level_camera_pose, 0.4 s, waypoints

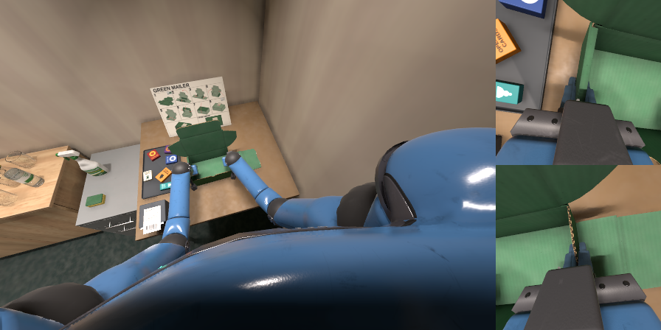R -102 838 509, -16 85 50, 95 0 31, 6. L -316 842 425, -12 91 40, 96 0 29, 13. Base. Camera 869, 0 87 49, 100 0 0
R474709377484585550595500531006 L421710356488591540596500529013 B500500500

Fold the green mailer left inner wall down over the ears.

R472708378484585550595501530026 L418713358488591540596500529004
